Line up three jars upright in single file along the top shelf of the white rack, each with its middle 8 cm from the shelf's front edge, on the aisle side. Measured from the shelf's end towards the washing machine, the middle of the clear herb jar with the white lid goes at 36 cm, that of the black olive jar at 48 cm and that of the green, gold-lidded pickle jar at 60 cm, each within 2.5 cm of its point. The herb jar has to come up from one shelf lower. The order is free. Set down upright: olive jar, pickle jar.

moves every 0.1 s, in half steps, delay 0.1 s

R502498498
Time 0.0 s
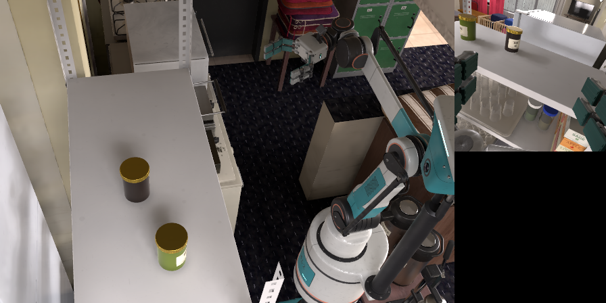C550 R559736533418515445445500583120e642737451

R496508500
R486524501500498498500
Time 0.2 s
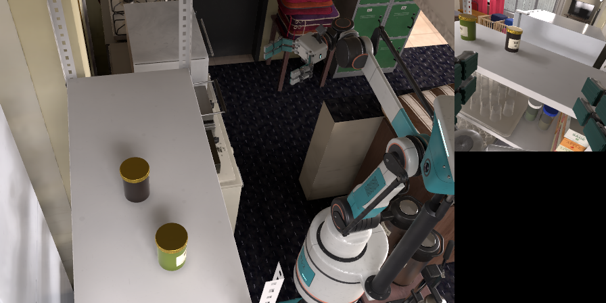C550 R558737533418515445445500583120e642737451

R470544503
R456564504502498496464
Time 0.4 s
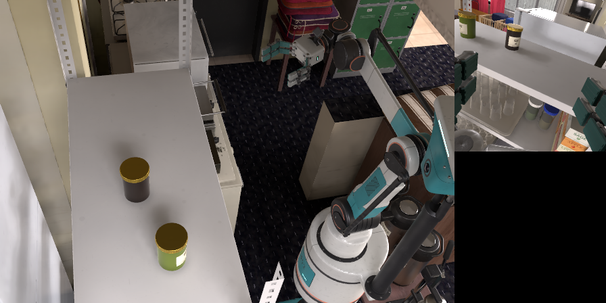C550 R555742534418515444444501583120e643737453

R448580504502498494500
R444586501502498492500
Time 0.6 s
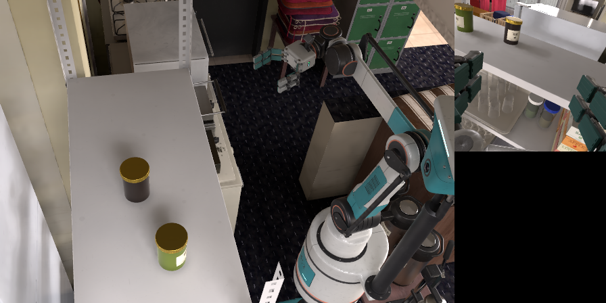C550 R549751534419517444443501582092e643736456

R442590499502500492500
R444592497502502494500
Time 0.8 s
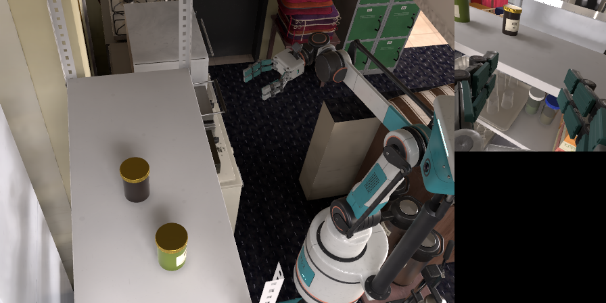C550 R542761534420519443442502582084e642736460

R446590496502504494500
R444592493502506492500
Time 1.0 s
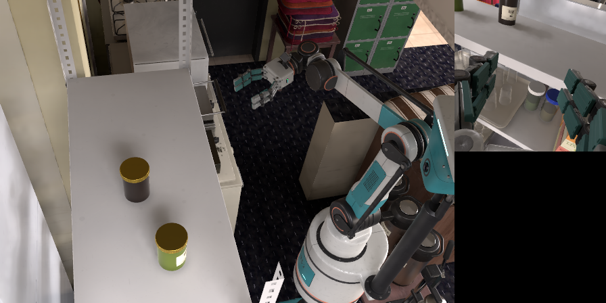C550 R536771534420521444443503582084e641735464

R444592491504508490500
R446590490504510490500
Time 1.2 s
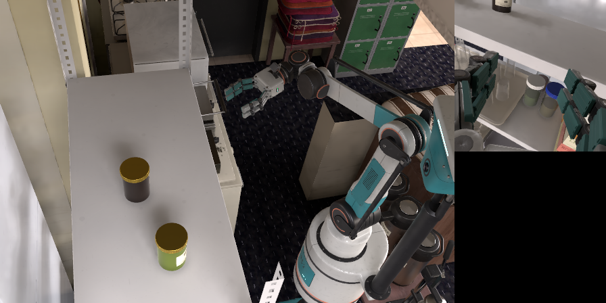C550 R529782533419524446445504584084e640735467

R447590484504512490500
R447590480504516490500
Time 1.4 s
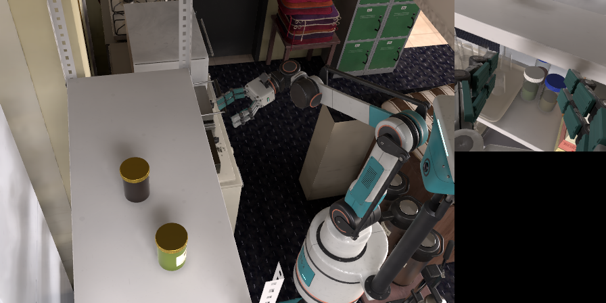C550 R524789532418526449448505585084e639735469

R451592474505522488500
R453590468507526486500
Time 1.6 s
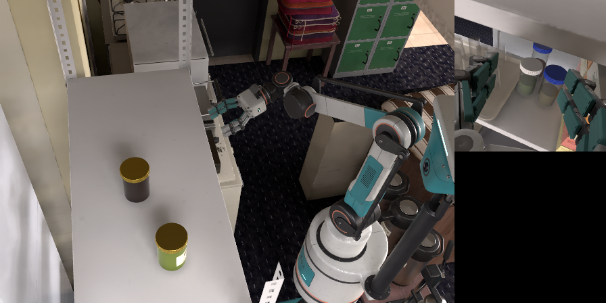C550 R516802529416531456456506589084e637735471

R454588466507528486500
R454588466507528486500
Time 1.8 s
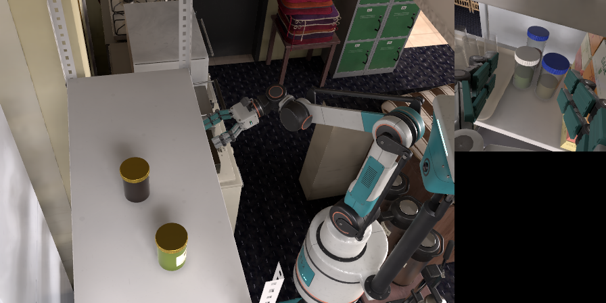C550 R510812525413536466465506594084e637735472

R454588466507526488500
R452588466505526488500
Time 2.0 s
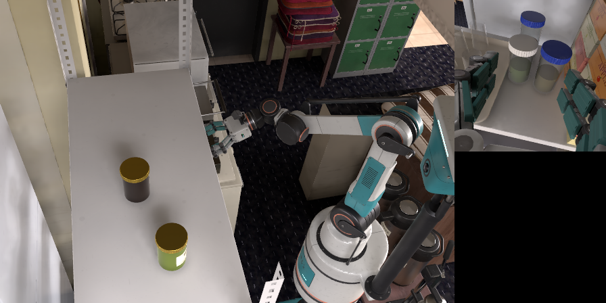C550 R505823521412540475475505597084e635735473

R449586468505524486500
R449584468507522486500
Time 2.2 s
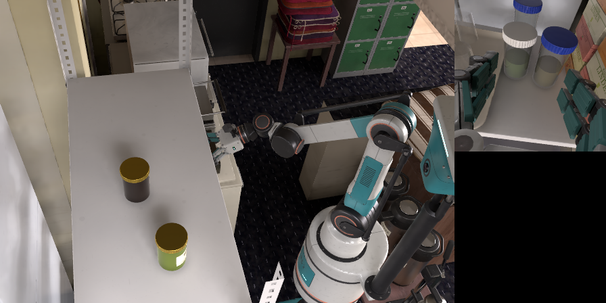C550 R499832518412545483484505599084e630735476

R447580468507520486500
R447572468507516486500
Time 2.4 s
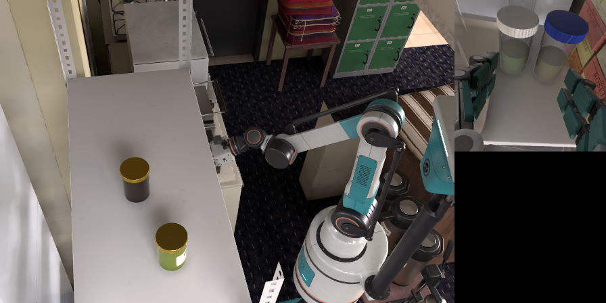C550 R494840515413548490490503599084e627735478

R455558472507512488500
R467540478504508492500
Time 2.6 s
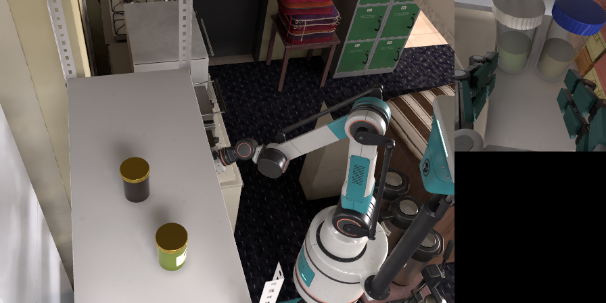C550 R487849511415553497497501600084e616737481

R485520487502504496500
R498506496
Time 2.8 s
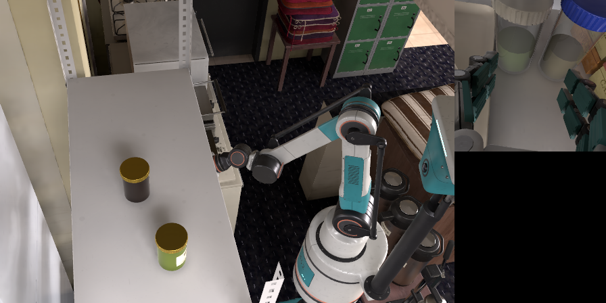C550 R484852509416554499499500600084e612738482

hold
hold
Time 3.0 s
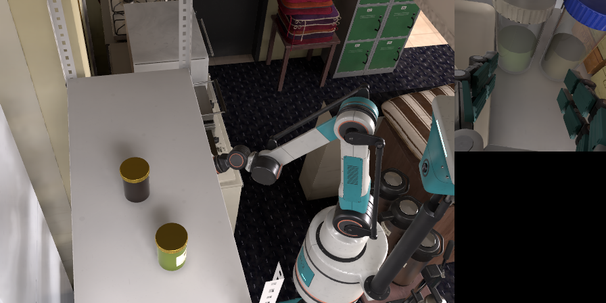C550 R484852509416554499499500600084e612738482

hold
hold
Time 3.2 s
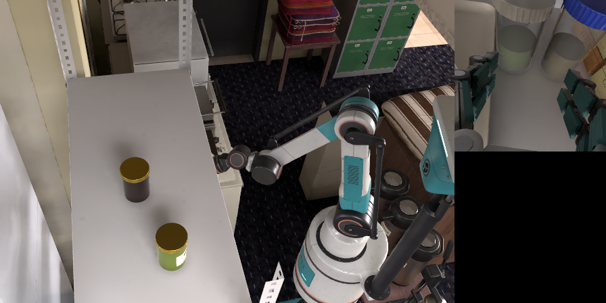C550 R484852509416554499498500600084e612738482

R502496498
R504494498
